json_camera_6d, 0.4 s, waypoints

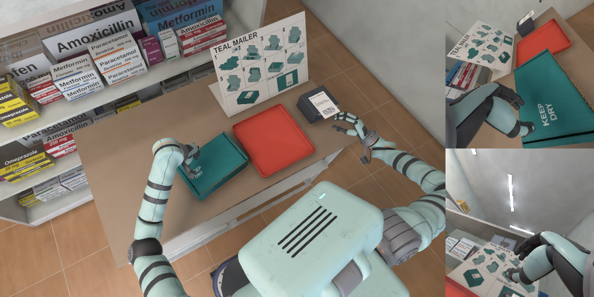R 423 -96 1007, -86 -24 45, -16 -71 -69, 27, tips 13 20 105, 18 59 105, 3 59 105. L -109 46 945, -7 55 83, -46 72 -51, 35, tips 13 -16 105, 17 -63 106, 3 -63 105. Base. Camera 1719, 0 -42 -91
{"right": {"position": [0.423, -0.096, 1.007], "rotation": [-0.484, 0.664, -0.571, -0.165, -0.709, -0.685], "gripper": 0.027, "thumb": [0.013, 0.020, 0.105], "index": [0.018, 0.059, 0.105], "middle": [0.003, 0.059, 0.105]}, "left": {"position": [-0.109, 0.046, 0.945], "rotation": [0.885, 0.421, -0.198, -0.459, 0.724, -0.514], "gripper": 0.035, "thumb": [0.013, -0.016, 0.105], "index": [0.017, -0.063, 0.106], "middle": [0.003, -0.063, 0.105]}, "base": [0.000, 0.000, 0.000]}

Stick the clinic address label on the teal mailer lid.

{"right": {"position": [0.477, -0.112, 1.056], "rotation": [-0.555, 0.642, -0.530, -0.200, -0.721, -0.664], "gripper": 0.027, "thumb": [0.013, 0.020, 0.105], "index": [0.018, 0.059, 0.105], "middle": [0.003, 0.059, 0.105]}, "left": {"position": [-0.110, 0.046, 0.945], "rotation": [0.885, 0.421, -0.199, -0.460, 0.724, -0.514], "gripper": 0.036, "thumb": [0.013, -0.015, 0.105], "index": [0.017, -0.063, 0.106], "middle": [0.003, -0.063, 0.105]}, "base": [0.000, 0.000, 0.000]}
